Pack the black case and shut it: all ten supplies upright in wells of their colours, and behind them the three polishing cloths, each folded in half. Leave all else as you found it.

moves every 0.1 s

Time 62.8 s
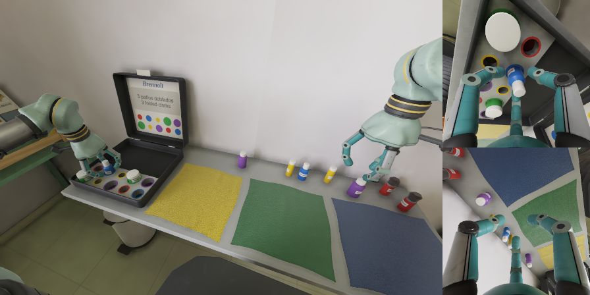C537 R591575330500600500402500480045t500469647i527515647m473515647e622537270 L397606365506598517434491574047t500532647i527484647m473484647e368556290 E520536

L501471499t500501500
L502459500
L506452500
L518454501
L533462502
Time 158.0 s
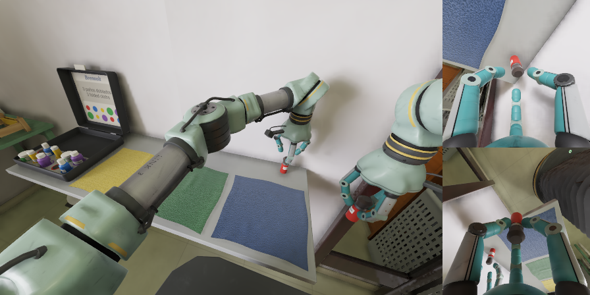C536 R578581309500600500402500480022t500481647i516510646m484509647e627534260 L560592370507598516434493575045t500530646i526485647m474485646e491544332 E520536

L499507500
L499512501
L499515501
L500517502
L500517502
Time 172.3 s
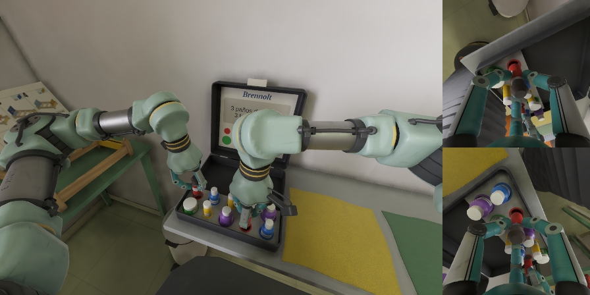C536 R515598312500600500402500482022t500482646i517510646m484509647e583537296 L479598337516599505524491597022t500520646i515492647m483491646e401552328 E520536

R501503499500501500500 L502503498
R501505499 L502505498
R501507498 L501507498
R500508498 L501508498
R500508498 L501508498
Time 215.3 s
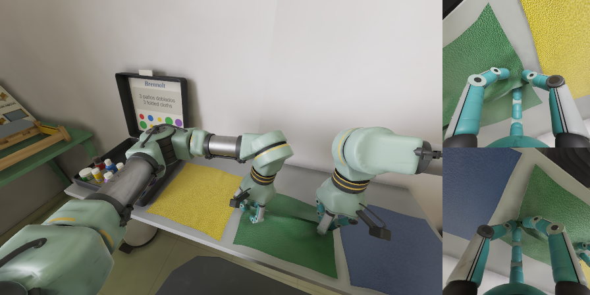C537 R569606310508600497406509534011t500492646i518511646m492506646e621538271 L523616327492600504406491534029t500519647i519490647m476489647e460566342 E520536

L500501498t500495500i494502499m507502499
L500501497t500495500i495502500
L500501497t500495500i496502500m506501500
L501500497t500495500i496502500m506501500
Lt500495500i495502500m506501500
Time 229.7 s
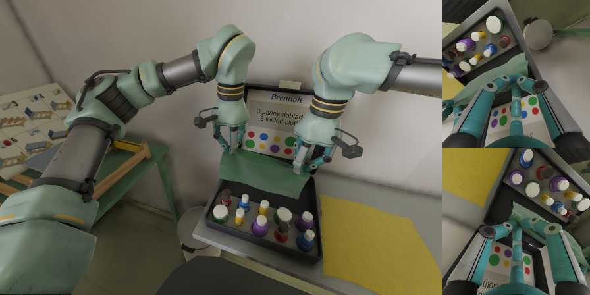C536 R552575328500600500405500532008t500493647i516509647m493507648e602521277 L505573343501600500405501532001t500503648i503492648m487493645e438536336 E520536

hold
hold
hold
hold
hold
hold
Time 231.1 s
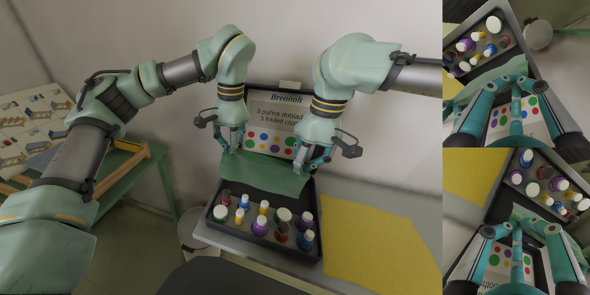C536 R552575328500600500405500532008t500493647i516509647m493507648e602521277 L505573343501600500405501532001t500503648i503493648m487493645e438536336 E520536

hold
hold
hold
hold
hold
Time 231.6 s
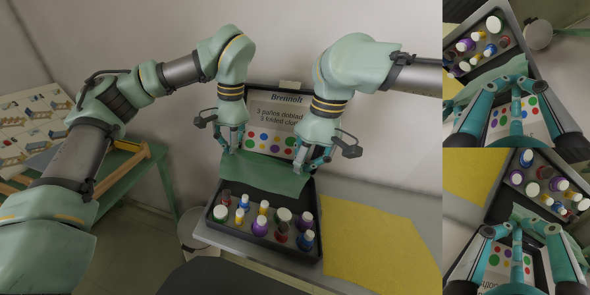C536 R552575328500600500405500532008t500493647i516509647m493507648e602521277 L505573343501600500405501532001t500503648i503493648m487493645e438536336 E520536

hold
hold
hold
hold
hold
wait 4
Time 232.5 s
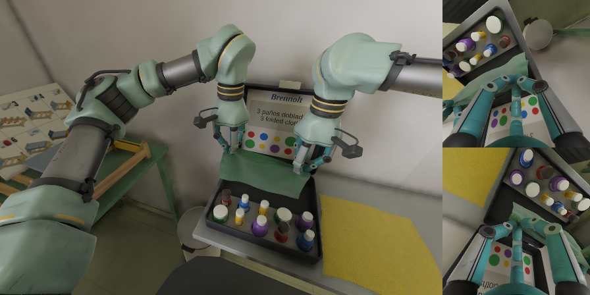C536 R552575328500600500405500532008t500493647i516509647m493507648e602521277 L505573343501600500405501532001t500503648i503492648m487493645e438536336 E520536

hold
hold
hold
hold
hold
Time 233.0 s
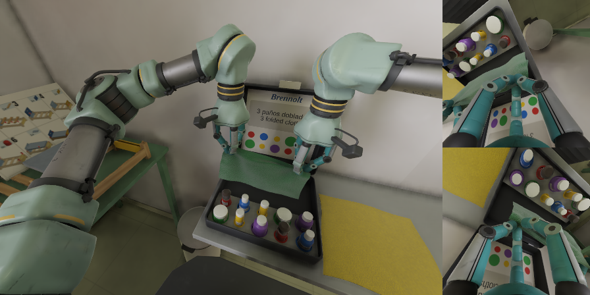C536 R552575328500600500405500532008t500493647i516509647m493507648e602521277 L505573343501600500405501532001t500503648i503492648m487493645e438536336 E520536

hold
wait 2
R501499498 L501499498
R502500497499500500500 L502500498499500500500
R503501496498500501500 L503502497498500501500
R505503495497501501500 L505503496497501501500
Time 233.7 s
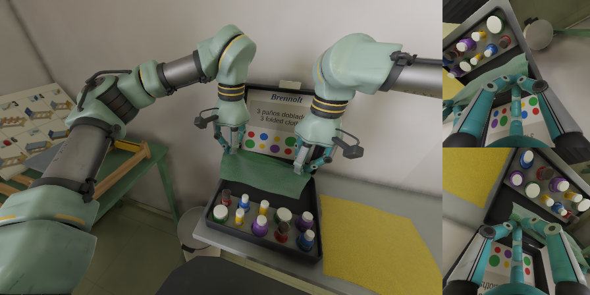C536 R553576327500600499405500532008t500493647i516509647m493507648e602521277 L506573343501600500405501532001t500503648i503492648m487493645e439536336 E520536

R507505493496501502500 L507505494496501502500
R509507492495501502500 L510507493495501502500
R510508491494501502500 L510509493494501503500
R511510491493501502500 L511510493493501503500
R510511492492501503500 L509512494492502503500
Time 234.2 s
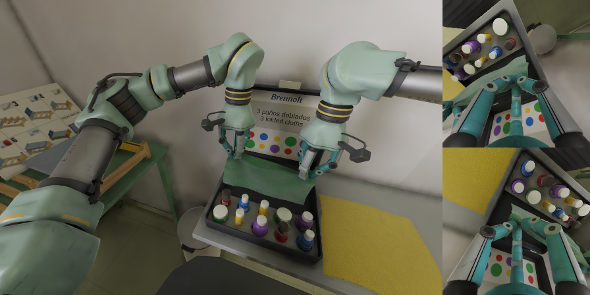C536 R556579325497600493406500533008t500493647i516509647m493507648e604523276 L509576340497600493406500533001t500503648i503492648m487493645e443537337 E520536

R508513493490501503500 L508513495491501503500
R506513495490501504500 L506515496490501503500
R504513497490501504500 L505515498490500504500
R502512498491500503500 L503514499491500503500
R501511499492500503500 L501511499492500503500
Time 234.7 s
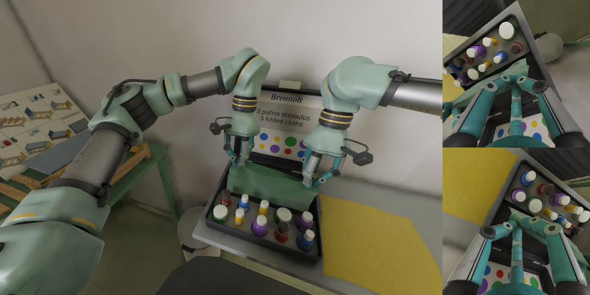C537 R559581325492598480406500534008t500493647i516509647m493507648e606525281 L512579341493598480406500534001t500503648i503492648m487493645e449538339 E520536

R500508499494500502500 L500508499494500502500
R500505499496500501500 L499505499
hold
hold
hold
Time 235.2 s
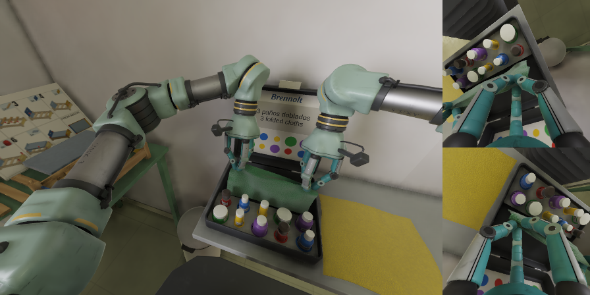C537 R559584325491596474406500534008t500493647i516509647m493507648e605527282 L512582341491596475406500534001t500503648i503492648m487493645e450540339 E520536

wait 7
R500498500 L501499500
R501498502501500500500 L501499502501500500500
R502498506503500499500 L503498506502500499500
R504499511504500499500 L504498510504500499500
R506499515506500498500 L506498515506500498500
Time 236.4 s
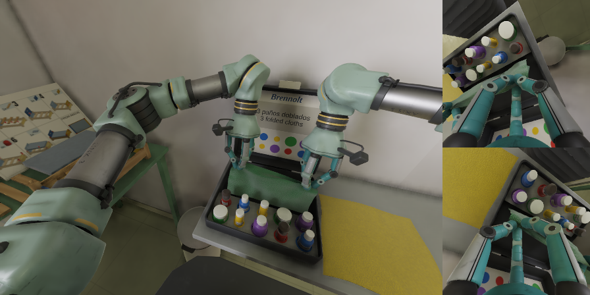C537 R559584327492597476406500534008t500493647i516509647m493507648e605527283 L512582343492597476406500534001t500503648i503492648m487493645e451539339 E520536

R507499519507500497500 L507498519508500498500
R508498521509500497500 L508498521509500497500
R508498523509500497500 L509498523509500497500
R509498524510500497500 L509498523509500496500
R509498524510500496500 L509498524509500496500
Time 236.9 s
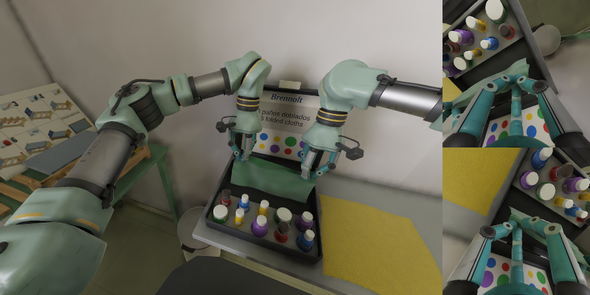C537 R563584336495599486406500534008t500493647i516509647m493507648e603528284 L516582352495599487406500534001t500503648i503492648m487493645e453538339 E520536

R509498524510500496500 L509498524509500496500
R509498524510500496500 L509498524510500497500
R509498524509500497500 L509499524510500497500
R509498523509500497500 L509499523510500497500
R509498523510500497500 L508499522509500496500
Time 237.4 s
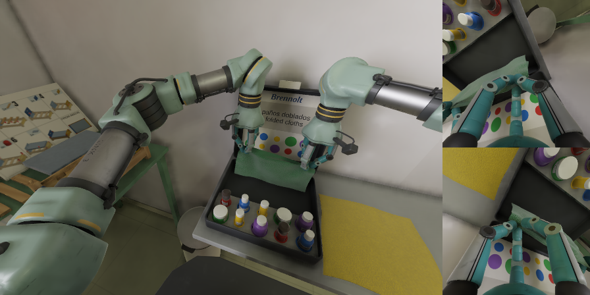C537 R566584346499600498406500534008t500493647i516509647m493507648e602530286 L519582362499600499406500533001t500503648i503492648m487493645e455537339 E520536

R508498521510500497500 L508499521509500496500
R507501519509500497500 L507501519508500497500
R505504515507500497500 L506504516507500498500
R504509510 L504507510
R502511506 L502510506
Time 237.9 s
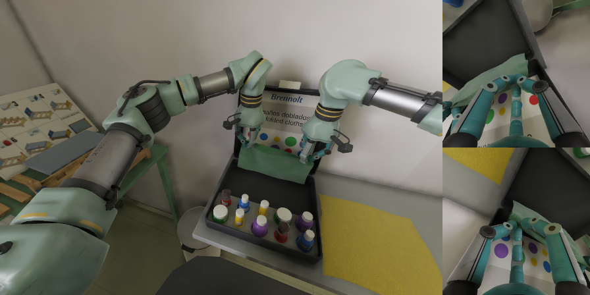C537 R569585354503600509406500534008t500493647i516509647m493507648e602532287 L522583370503600509406500534001t500503648i503492648m487493645e456539339 E520536

R501510502 L501509502
R500508500 L500508500
hold
hold
hold
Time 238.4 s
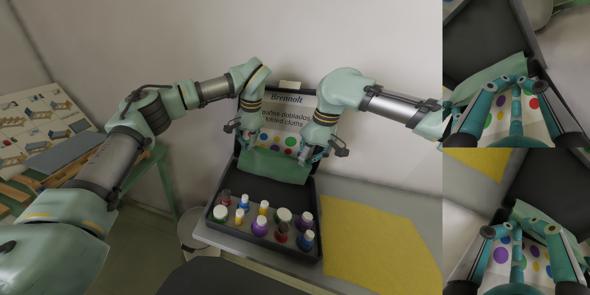C537 R569588355504599510406500534008t500493647i516509647m493507648e602535287 L522586371503599510406500534001t500503648i503492648m487493645e456541340 E520536

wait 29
R500499499 L500500499
R499501499 L499501499
R499503498 L499504499
R499506498499500501500 L499506498
R499508497 L499510498
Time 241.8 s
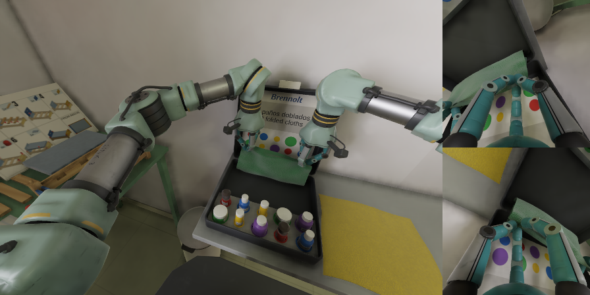C537 R569589355503599510406500534008t500493647i516509647m493507648e602535287 L522587371503599510406500534001t500503648i503492648m487493645e456542340 E520536

R500510497 L499512498499500500500
R499512495499500500500 L499514497
R498512493499500500500 L498514495
R497511491498500501500 L497513492498500500500
R496509489497500501500 L496511489497500501500
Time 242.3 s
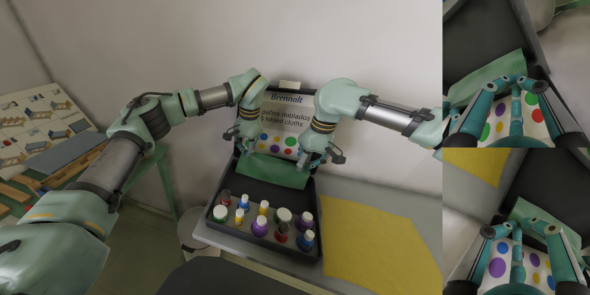C537 R569594353503600508406500534008t500493647i516509647m493507648e603538287 L522593370503600508406500534001t500503648i503492648m487493645e455546340 E520536

R495507487496500502500 L495509487496500501500
R495507486496500501500 L495508486496500501500
R495506485496500501500 L494507485496500501500
R495506485496500501500 L495507485496500501500
R495505487496500501500 L495506486497500502500
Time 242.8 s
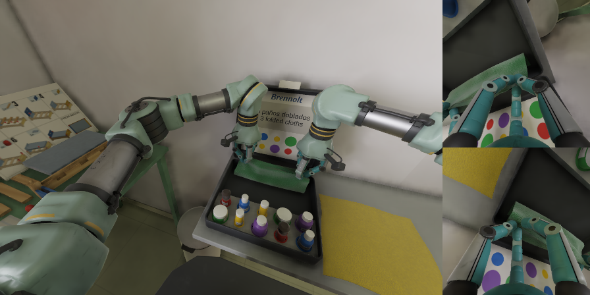C537 R567597348501600503406500534008t500493647i516509647m493507648e604539287 L520596365502600503406501534001t500503648i503492648m487493645e453548341 E520536

R496504488497500501500 L496505488497500501500
R497502491498500501500 L497503491498500501500
R498501494
L499500496
hold
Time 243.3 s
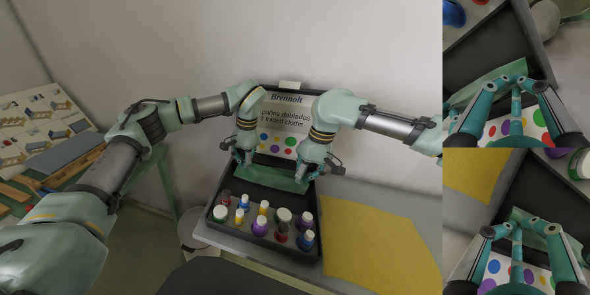C537 R566599345500600500406500534008t500493647i516509647m493507648e605539286 L519598361501600500406500534001t500503648i503492648m487493645e452549341 E520536

R500499498
hold
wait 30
R499499498 L499499498
R499500497 L499500497
R498501495499500500500 L498501496499500500500
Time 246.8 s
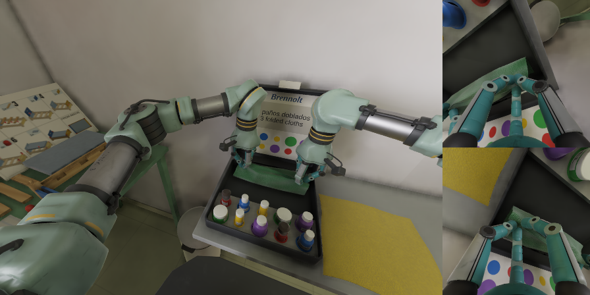C537 R566599345500600500406500534008t500493647i516509647m493507648e605539286 L519599361500600500406500534001t500503648i503492648m487493645e452549341 E520536

R498502493 L498502494
R497504491498500501500 L497504492498500501500
R496505489498500501500 L496505490498500501500
R495506488498500501500 L496506488498500501500
R495506487498500501500 L495507487498500501500
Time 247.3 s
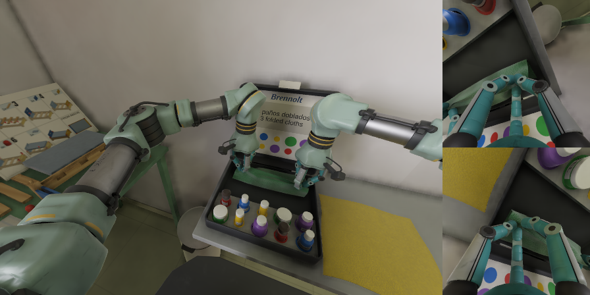C537 R564601341499600497406500534008t500493647i516509647m493507648e606540286 L518601358500600498406500534001t500503648i503492648m487493645e451551341 E520536

R495506487497500501500 L495507487497500501500
R495506487e500503501 L495507487497500501500e499511500
R496507487497500501500e501507501 L496507488497500501500
R496507487497500501500 L496508488497500501500
R496508487497500501500 L496508488497500501500
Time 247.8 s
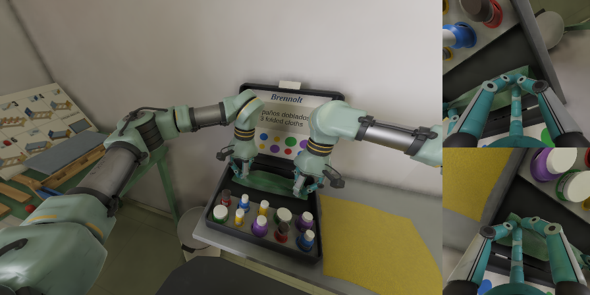C537 R563604336498600494406500534008t500493647i516509647m493507648e608542285 L516604353498600494406500534001t500503648i503492648m487493645e449554341 E520536

R496507488497500501500 L496508488497500502500
R496507489497500501500 L496507490497500501500
R497506491 L497506491
R498504493498500501500 L497504493498500501500
R498502495 L498502495
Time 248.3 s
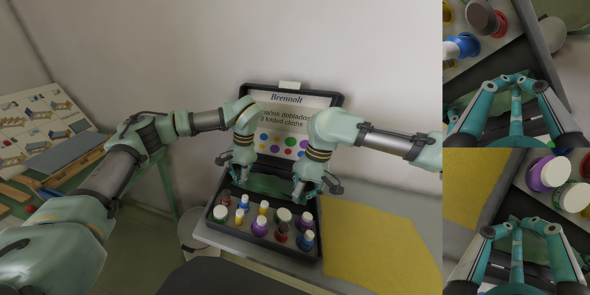C537 R561607333497599490406500534008t500493647i516509647m493507648e609543285 L515607350497600491406500534001t500503648i503492648m487493645e448557341 E520536

hold
hold
hold
R500499499
L500499499
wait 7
R500499498
R499500498 L500500498
R499501497 L500501498
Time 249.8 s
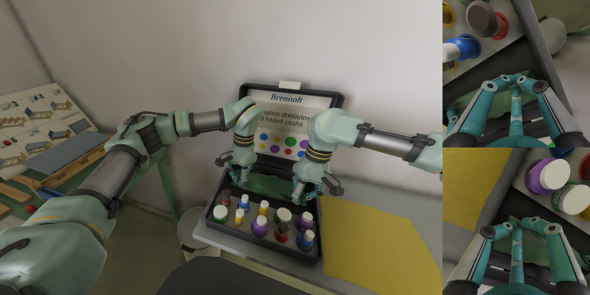C537 R561608333496599490406500534008t500493647i516509647m493507648e609544284 L515608350496599490406500534001t500503648i503492648m487493645e448557341 E520536

R499503496 L499503498
R498504495 L499504498
R498505494 L499505498
R498505494 L500505498
R499505494 L500504498500500499500
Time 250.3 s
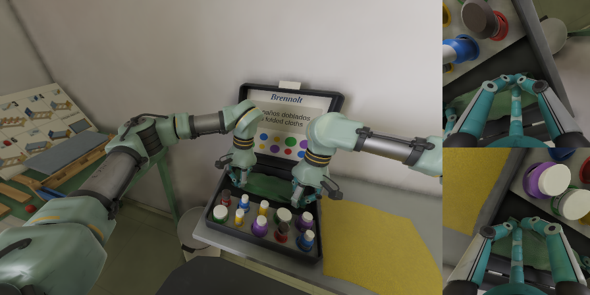C537 R561610331496599490406500534008t500493647i516509647m493507648e609545284 L515610349496599490406500534001t500503648i503493648m487493645e448558341 E520536

L500503498
R499502496 L499502498
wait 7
L499499500
hold
hold
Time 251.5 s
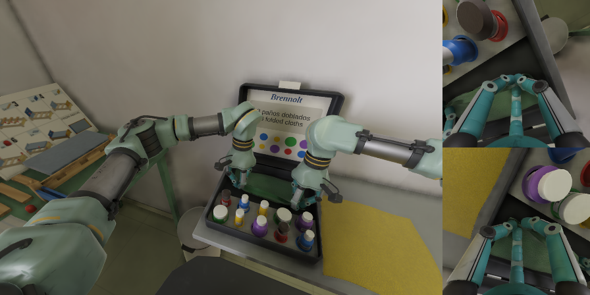C537 R561611330496599490406500534008t500493647i516509647m493507648e610546284 L514611349497599490406501534001t500503648i503493648m487493645e448560341 E520536

hold
Li489510492m508504496
Rt500499500m499498499 Lt500495496i495507494m505503497
Rt500492500i501500500m494501499 Lt500508499i505501498m500499500
Rt500488499i501501500m491503499 Lt500517500i513497499m496498501
Rm491504500 Lt500516500i514496500m496497502
Rm494503500 Li511497501
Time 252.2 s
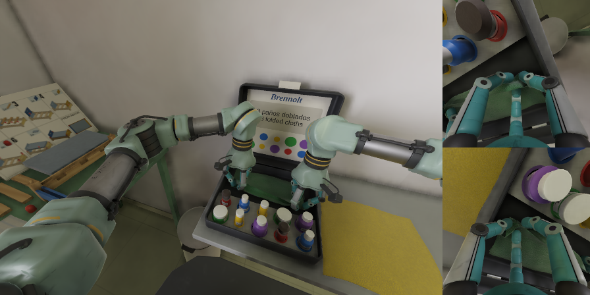C537 R561611330496599490406500534020t500482647i517510647m486509647e610546284 L514611349497599490406501534017t500517647i512491646m484491646e447560341 E520536

Ri501500500
Lt500500499i502500500
hold
hold
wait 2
R500497499 L500497498
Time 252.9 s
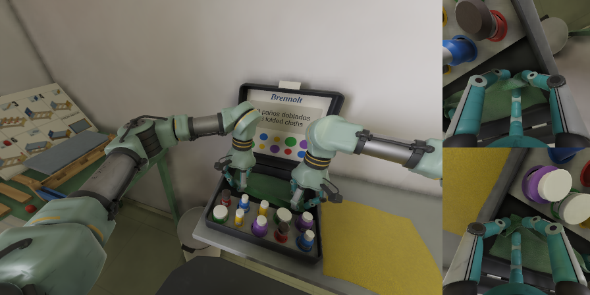C537 R561611330496599490406500534024t500480646i517510647m483510647e610546284 L514611349497599490406501534023t500519646i517490646m483490647e447560341 E520536

R500495499 L500495499
R500491499501500499500 L500491499
R500487499 L500487499
R500483499 L499482499
R501479499 L499479498501500501500
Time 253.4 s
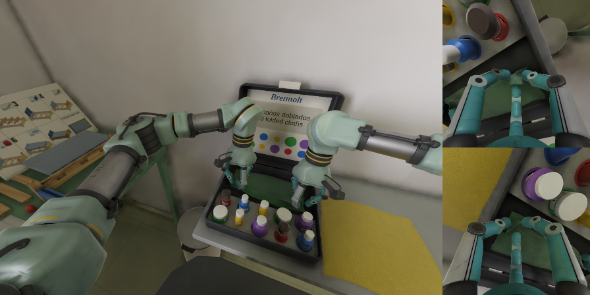C537 R561607330497600491406500534024t500480646i517510647m483510647e610543284 L514607349497599490406501534023t500519646i517490646m483490647e448558341 E520536

R501476499 L499476498
R500474498502500499500 L499475498502500500500
R500474499503501499500 L500474498503500499500
R499474499504500499500 L500473498504500499500
R499473499504500499500 L500473498504500499500
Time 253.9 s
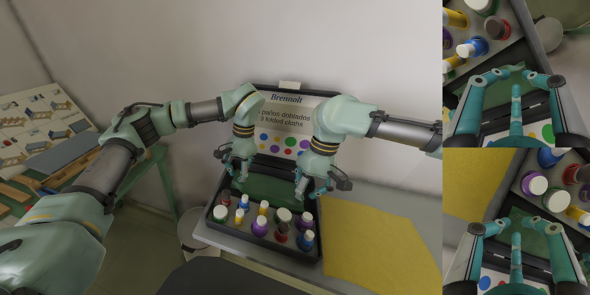C537 R561598330498600494406500534024t500480646i517510647m483510647e610537282 L514598349497600494406500534023t500519646i517490646m483490647e447551341 E520536

R499473499504500498500 L500473498504500499500
R499474499504500498500 L500474498504500498500
R499475499504500498500 L500475498504500498500
R499478499 L500477498
R499480499503500499500 L500480498503500499500
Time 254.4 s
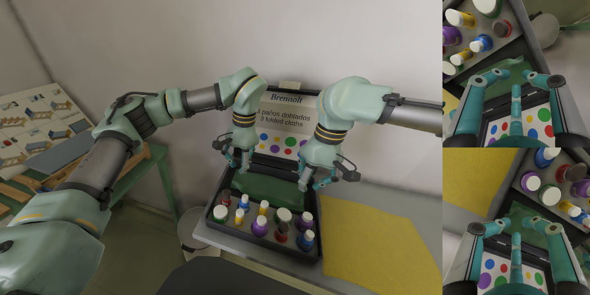C537 R561588330500600499406501534024t500480646i517510647m483510647e609530280 L514588349499600499406500534023t500519646i517490646m483490647e447545340 E520536

R500485499 L500485498
R499490499 L500489499
R500494499 L500494499
hold
hold
hold
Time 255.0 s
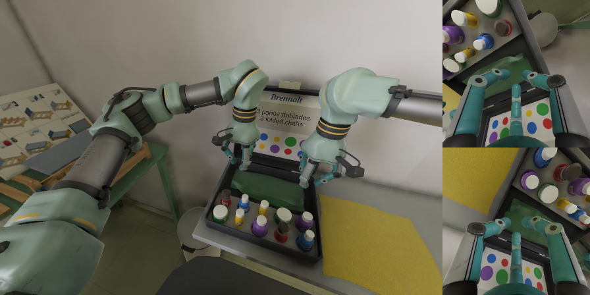C537 R561585331500600500406500534024t500480646i517510647m483510647e609527280 L514585349500600500406500534023t500519646i517490646m483490647e447542340 E520536

hold
B500494500
B500484500
B500471500
B500459500
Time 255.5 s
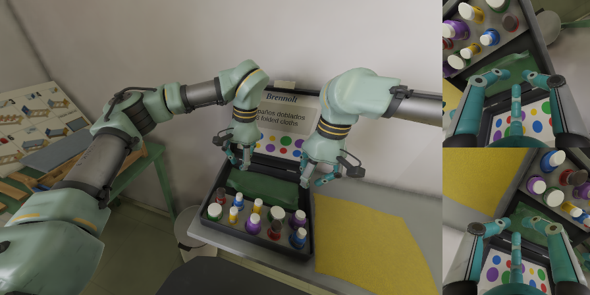C537 R564587332501600500406501535024t500480646i517510647m483510647e611529281 L518588351500600500406500534023t500519646i517490646m483490647e450544343 E520536

B500449500
B500441500
B499435500
R498498499 B499431501
B500431501
